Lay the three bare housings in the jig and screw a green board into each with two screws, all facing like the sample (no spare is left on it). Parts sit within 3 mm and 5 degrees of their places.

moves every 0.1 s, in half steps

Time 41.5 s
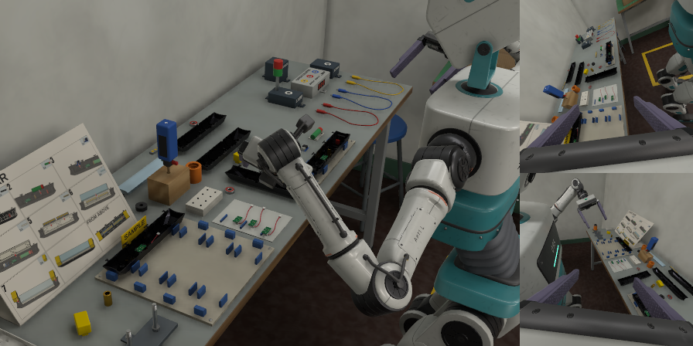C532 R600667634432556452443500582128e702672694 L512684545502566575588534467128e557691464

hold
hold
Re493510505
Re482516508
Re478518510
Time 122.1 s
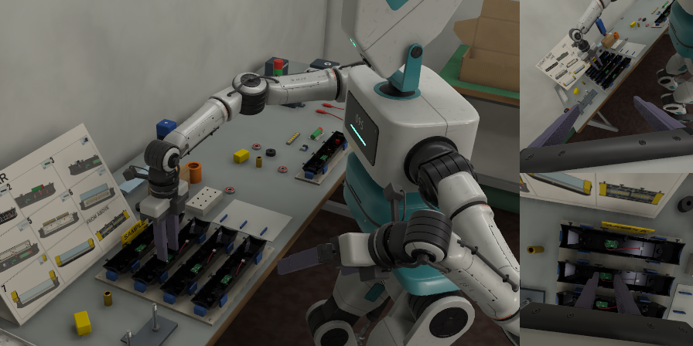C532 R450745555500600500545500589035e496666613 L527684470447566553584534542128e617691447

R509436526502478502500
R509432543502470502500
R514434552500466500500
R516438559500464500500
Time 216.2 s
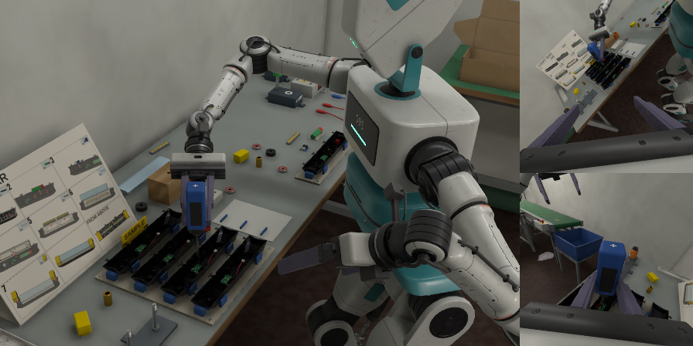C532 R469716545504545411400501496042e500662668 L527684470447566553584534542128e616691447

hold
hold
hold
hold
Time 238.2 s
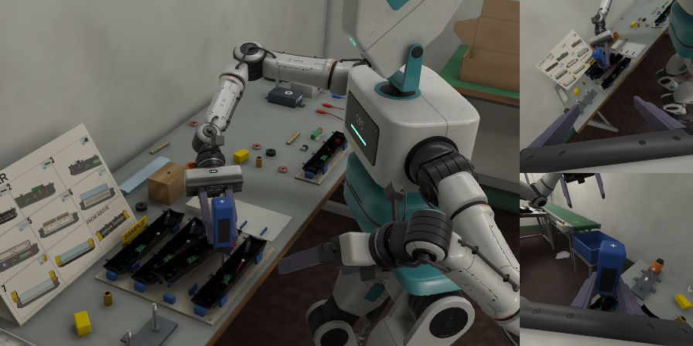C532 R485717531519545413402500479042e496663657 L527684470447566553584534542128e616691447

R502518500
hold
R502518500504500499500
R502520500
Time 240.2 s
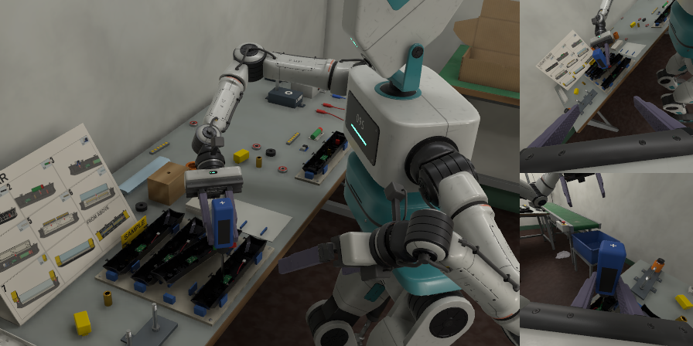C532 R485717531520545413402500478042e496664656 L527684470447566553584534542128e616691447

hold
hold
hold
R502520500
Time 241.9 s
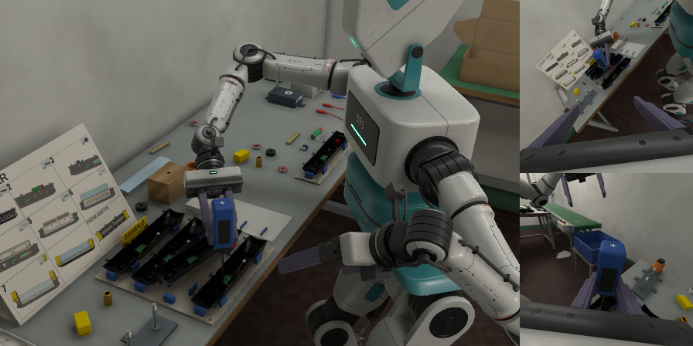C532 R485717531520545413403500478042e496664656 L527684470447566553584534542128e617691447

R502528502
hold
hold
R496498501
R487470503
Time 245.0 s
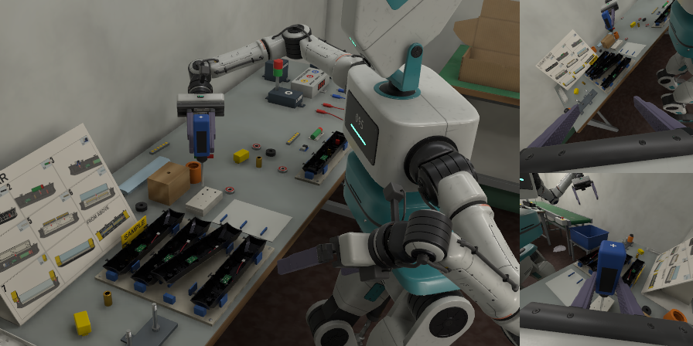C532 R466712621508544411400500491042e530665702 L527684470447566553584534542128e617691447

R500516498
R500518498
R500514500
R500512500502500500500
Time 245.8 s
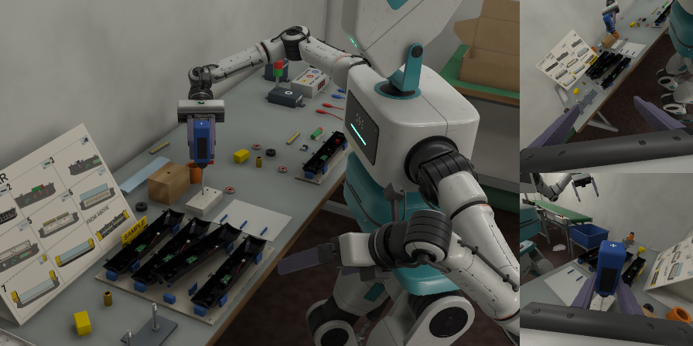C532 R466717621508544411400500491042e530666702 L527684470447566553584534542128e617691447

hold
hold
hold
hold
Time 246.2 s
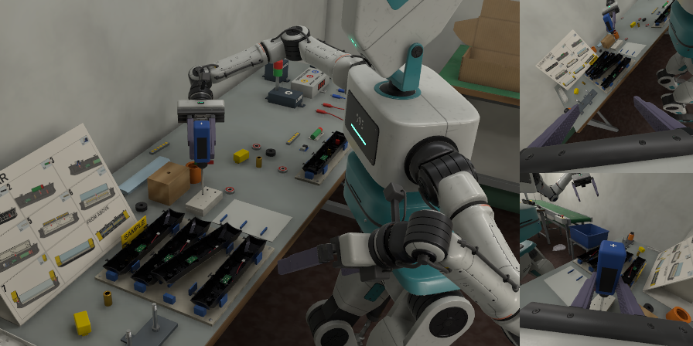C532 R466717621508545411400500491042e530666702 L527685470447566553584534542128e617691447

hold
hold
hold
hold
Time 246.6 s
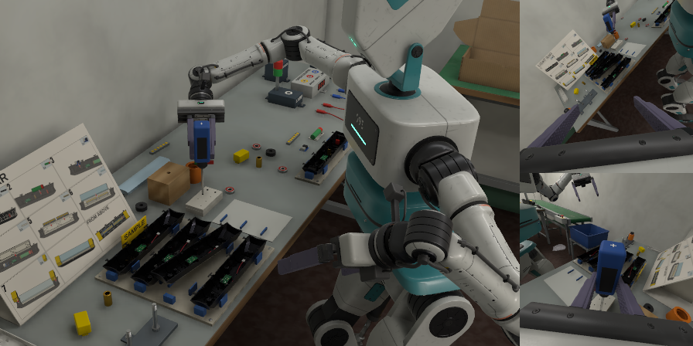C532 R466717621508545411400500491042e530666702 L527684470447566553584534542128e617691447

hold
hold
hold
hold
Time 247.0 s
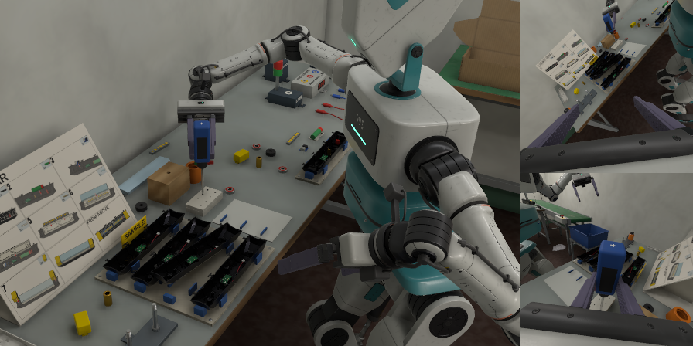C532 R466717621508545411400500491042e530666702 L527684470447566553584534542128e617691447

hold
hold
hold
hold
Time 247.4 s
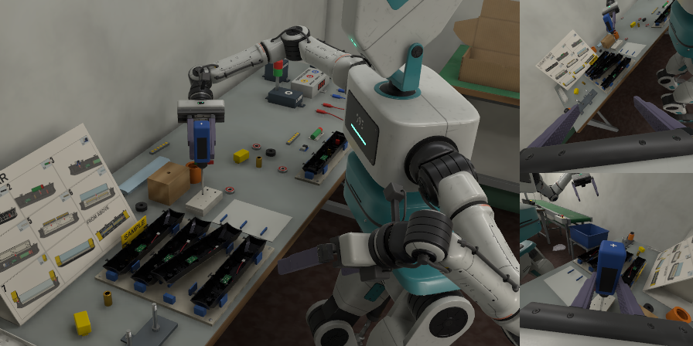C532 R466717621508545411400500491042e530666702 L527684470447566553584534542128e617691447

R500502500
R498498500
R498496498
R500492500
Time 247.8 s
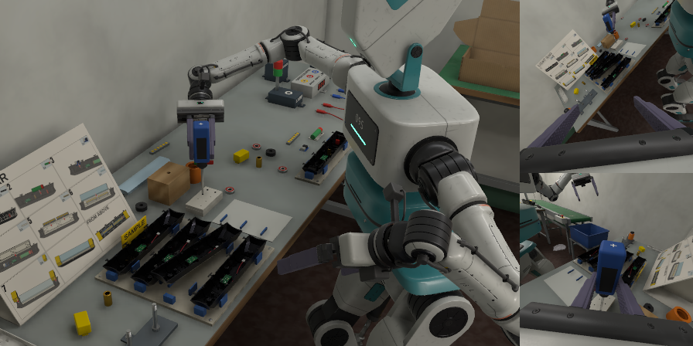C532 R466717620508545411400500491042e530666702 L527685470447566553584534542128e617691447

R500490500
R500488500
R500488500
R500484500
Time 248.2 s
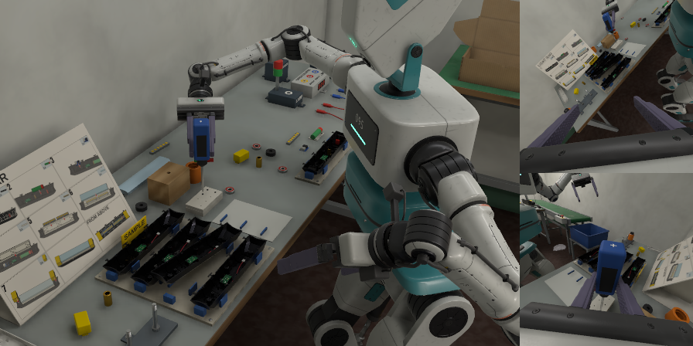C532 R466715621508545411400500491042e530665702 L527684470447566553584534542128e617691447

R500480500e504492501
R500478500e502488500
R502486500
hold
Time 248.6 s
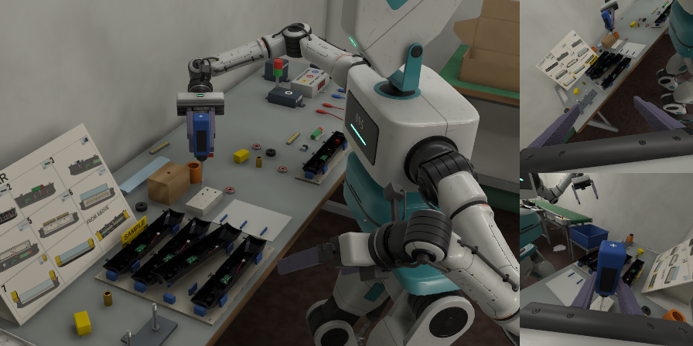C532 R466711621508545411400500491042e530663702 L527684470447566553584534542128e617691447

hold
R500498500
hold
R500500500498500500500
R500504500
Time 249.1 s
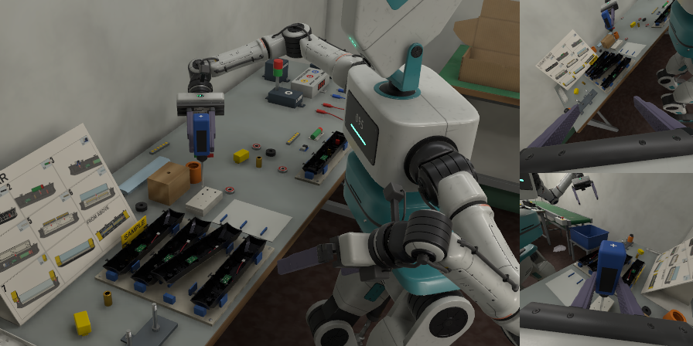C532 R466712621508545411400500491042e530664702 L527684470447566553584534542128e617691447

hold
hold
R500500500
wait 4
R500506500
R500514500
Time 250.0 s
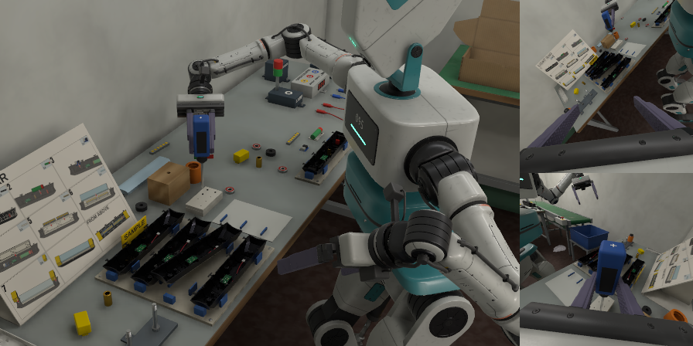C532 R466713621508545411400500491042e530664702 L527684470447566553584534542128e617691447

R500518500
R500516500
R500512500
R500508502
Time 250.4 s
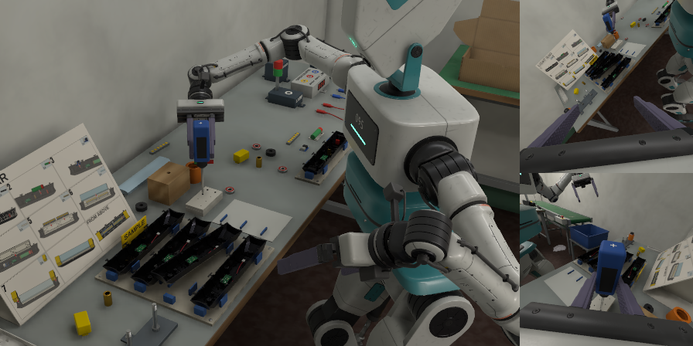C532 R466716621508544411400500491042e529665702 L527684470447566553584534542128e617691447

R502506502
R502506502
hold
hold
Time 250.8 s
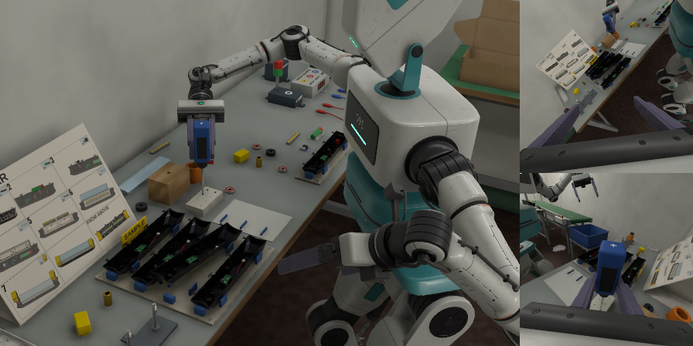C532 R466717621508544411400500491042e529665702 L527684470447566553584534542128e617691447

hold
hold
hold
hold
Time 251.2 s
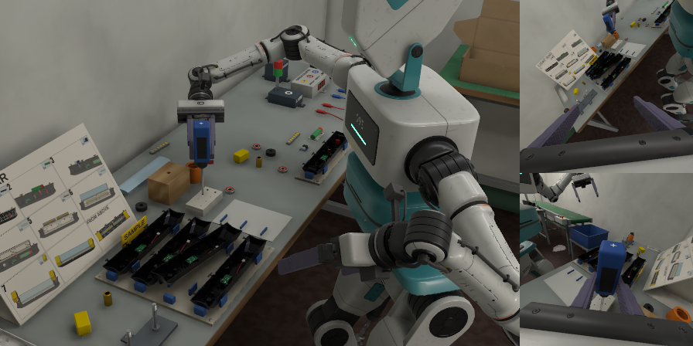C532 R466717621508544411400500491042e529665702 L527684470447566553584534542128e617691447

hold
R500502500
R500498498
R500496498
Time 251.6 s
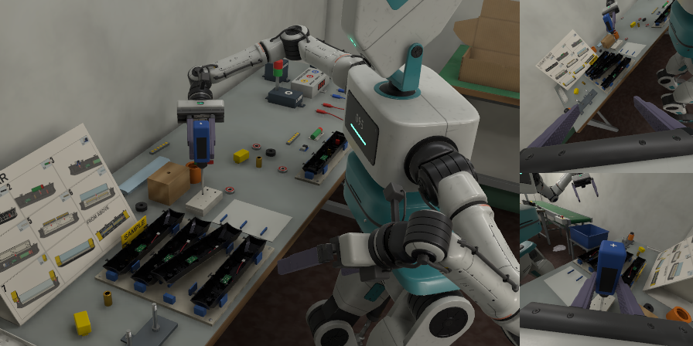C532 R466717621508544411400500491042e529665702 L527685470447566553584534542128e617691447

R500492498
R500490500
R500490500
R500488500
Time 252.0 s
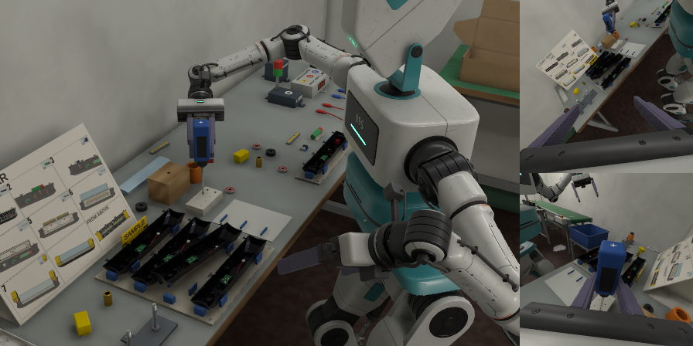C532 R466716621508545411400500491042e530665702 L527684470447566553584534542128e617691447

R500484500
R500480500
R500478500
hold
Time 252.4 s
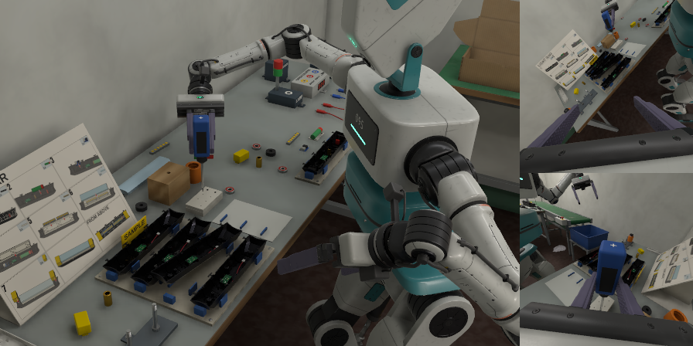C532 R466712621508545411400500491042e530664702 L527684470447566553584534542128e617691447

R500494500
hold
hold
R509492467500498500500
R518486432
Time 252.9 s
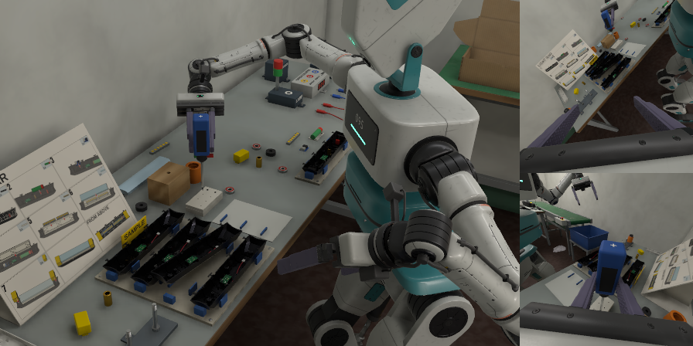C532 R467711618509544411400500491042e530664702 L527684470447566553584534541128e617691447

R523482409500496500500e484488488
R525482401e475486482
R525480399500496500500e470484477
R527480399e468484475
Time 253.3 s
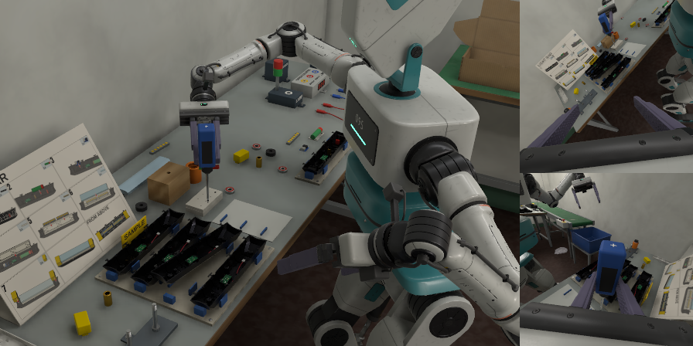C532 R472707597511545411401500488042e525661698 L527684470447566553584534542128e617691447

R528482398498496500500e462484467
R526482397
R526482397498496502500
R526484395500496502500
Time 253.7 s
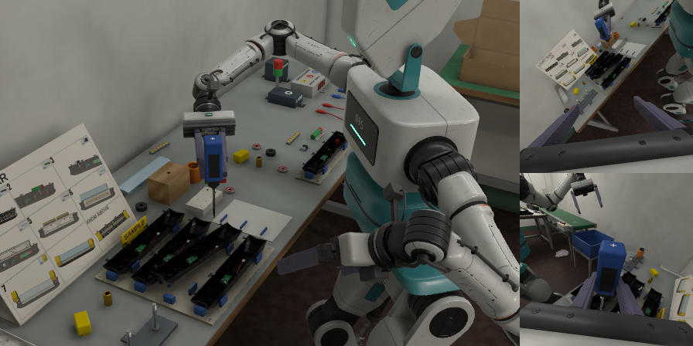C532 R478704574514545412401500485042e516658690 L527684470447566553584534542128e616691447

R526488395500496500500
R526492397e453478433
R526498397498496500500
R525506399
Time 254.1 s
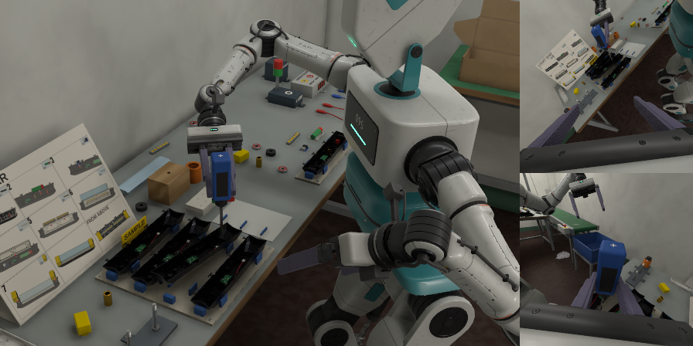C532 R484702551517545412402501482042e505654675 L527684470447566553584534542128e616691447

R521526410500496502500
R517542428500496502500
R511548459498498500500
R503544486
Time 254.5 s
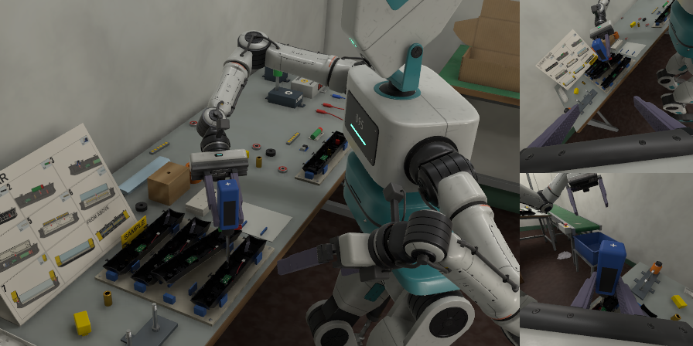C532 R488710536519545413402500479042e498658663 L527685470447566553584534542128e617691447

R498526500
R498508502
R498500502
hold
hold
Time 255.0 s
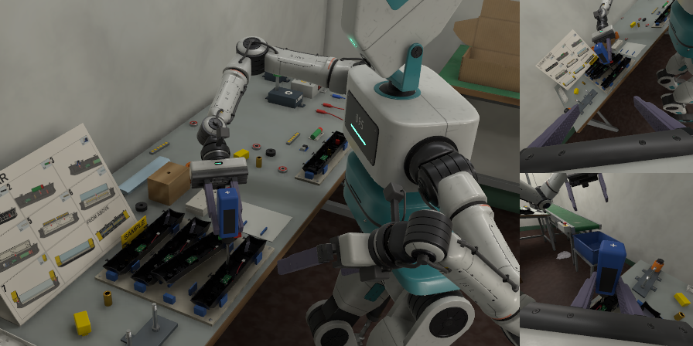C532 R487714535519544412402500479042e498661662 L527684470447566553584534542128e617691447

hold
hold
R500502502
R499508504
R500508502
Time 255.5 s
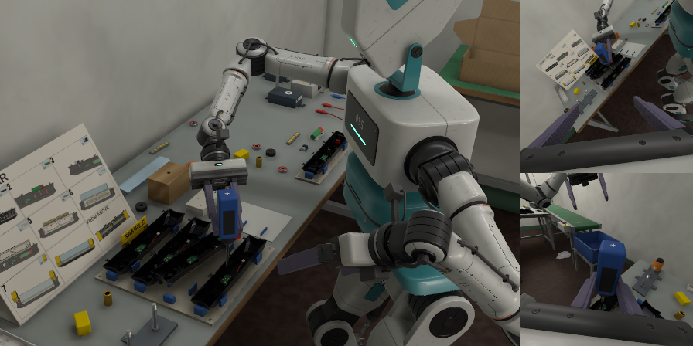C532 R487715536519544412402500479042e498662663 L527684470447566553584534542128e617691447

R500506500
R500504500
R500502500
hold
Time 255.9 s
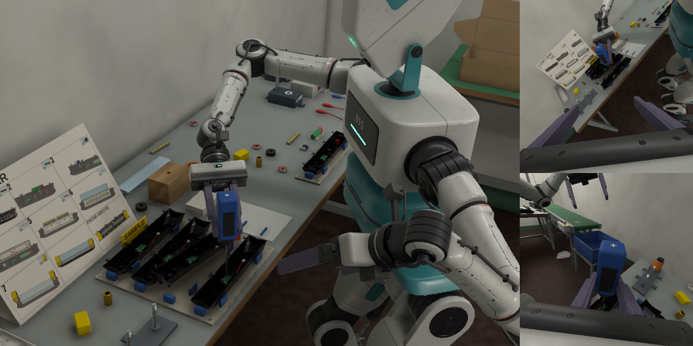C532 R487716536519544412402500479042e498663662 L527684470447566553584534542128e617691447

hold
R502502500
hold
R502504500
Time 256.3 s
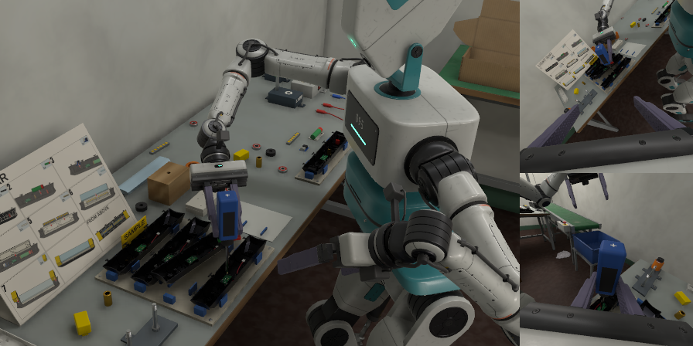C532 R487716536519544412402500479042e498663662 L527684470447566553584534542128e617691447

hold
hold
R500506500
hold
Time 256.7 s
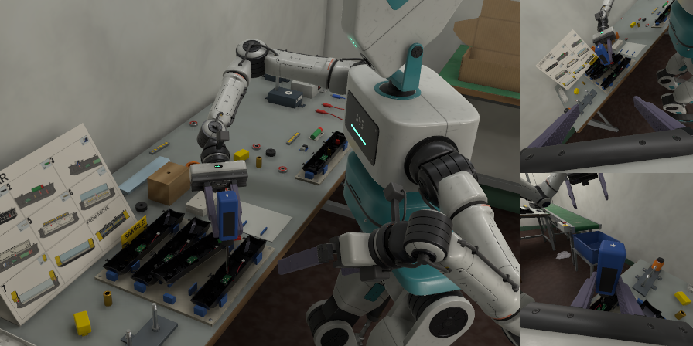C532 R487716536519544412402500479042e498663663 L527684470447566553584534542128e617691447

hold
R500506500502500500500
R502508500
hold
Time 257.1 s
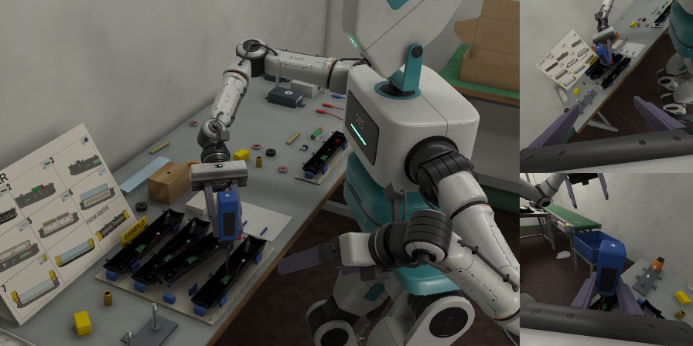C532 R488716536519544412402500479042e498663662 L527684470447566553584534542128e617691447

R500508500
hold
hold
hold
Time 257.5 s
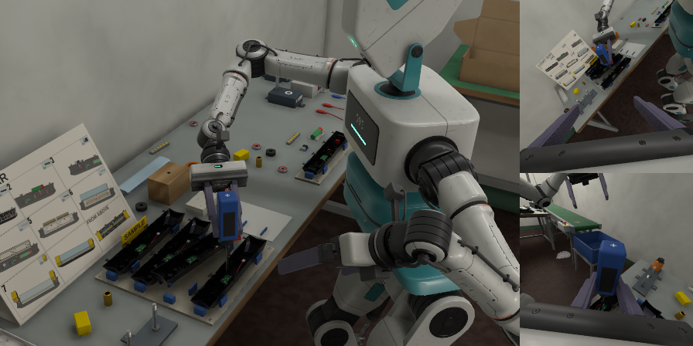C532 R487716536519544412402500479042e498663662 L527684470447566553584534542128e617691447

hold
hold
hold
hold
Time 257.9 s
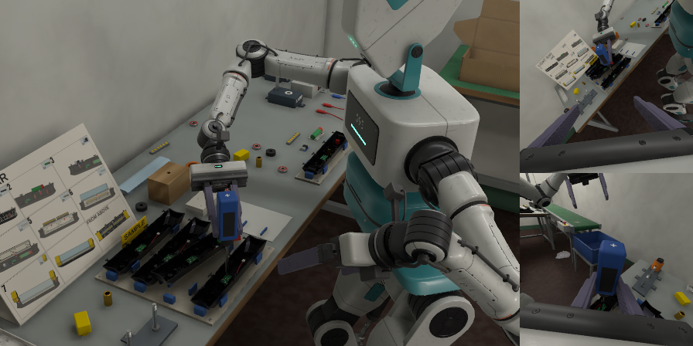C532 R487716536519544412402499479042e498663662 L527684470447566553584534542128e617691447

hold
hold
hold
hold
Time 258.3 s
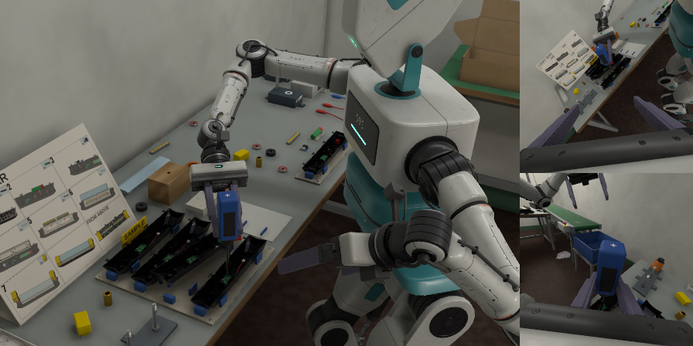C532 R488716536519544412402500479042e498663662 L527684470447566553584534542128e617691447

hold
hold
hold
hold
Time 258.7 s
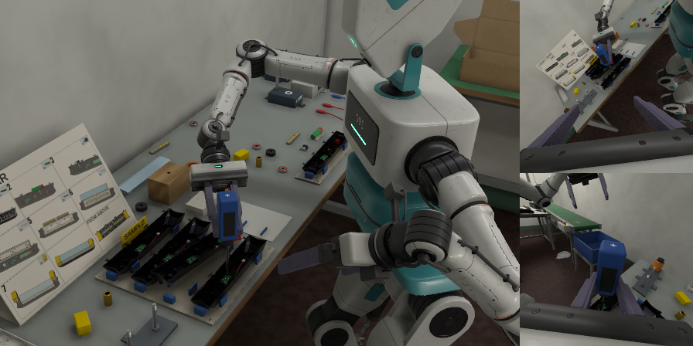C532 R487716536519544412402500479042e498663662 L527684470447566553584534542128e617691447

hold
R502510502
hold
R502510502502500498500
